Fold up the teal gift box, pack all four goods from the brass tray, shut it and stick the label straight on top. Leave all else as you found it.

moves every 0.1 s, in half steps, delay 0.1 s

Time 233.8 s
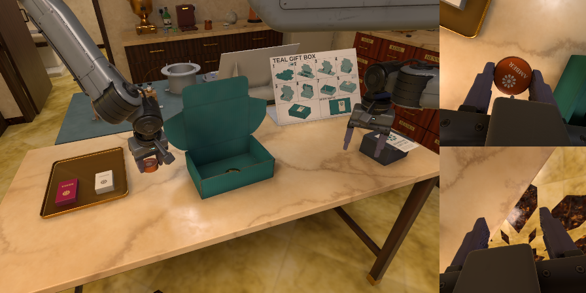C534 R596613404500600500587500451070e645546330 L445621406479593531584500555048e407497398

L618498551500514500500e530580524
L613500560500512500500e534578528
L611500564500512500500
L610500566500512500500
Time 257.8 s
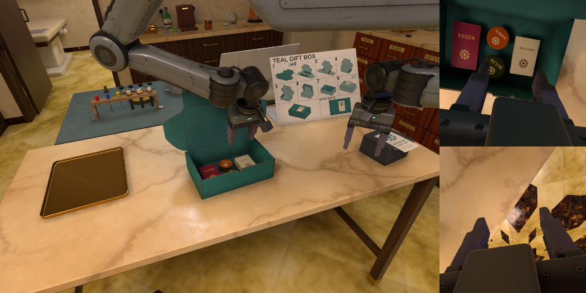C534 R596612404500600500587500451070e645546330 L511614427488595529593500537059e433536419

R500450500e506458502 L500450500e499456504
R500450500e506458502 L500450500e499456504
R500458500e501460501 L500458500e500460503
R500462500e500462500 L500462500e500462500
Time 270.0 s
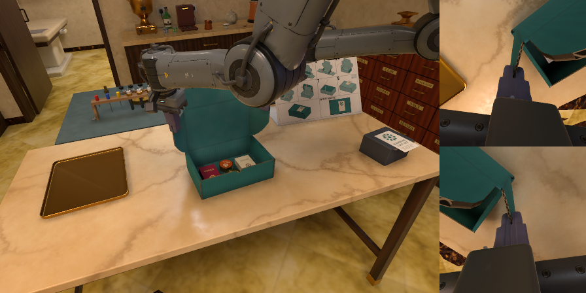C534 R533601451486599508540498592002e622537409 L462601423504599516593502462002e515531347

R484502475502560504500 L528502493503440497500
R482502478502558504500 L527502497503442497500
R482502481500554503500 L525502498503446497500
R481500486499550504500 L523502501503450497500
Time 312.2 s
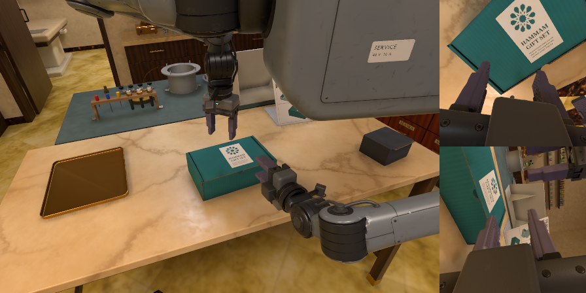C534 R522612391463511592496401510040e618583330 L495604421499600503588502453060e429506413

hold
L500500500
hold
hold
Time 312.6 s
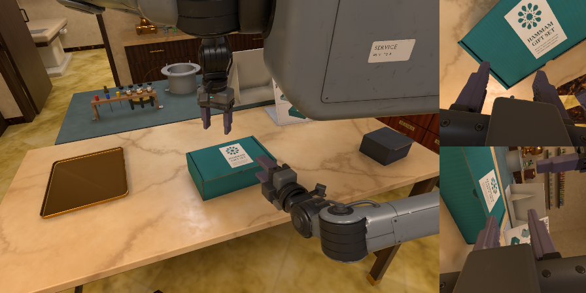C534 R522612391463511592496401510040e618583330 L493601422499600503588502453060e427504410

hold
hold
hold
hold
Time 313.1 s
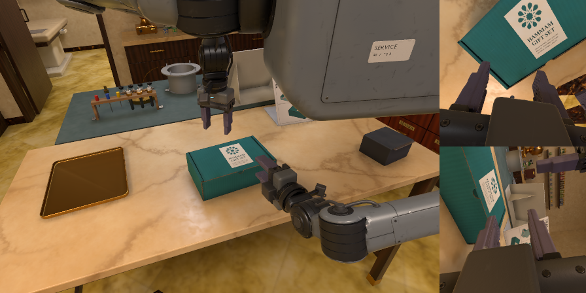C534 R522612391463511592496401510040e618583330 L493601422499600503588502453060e427504410

done
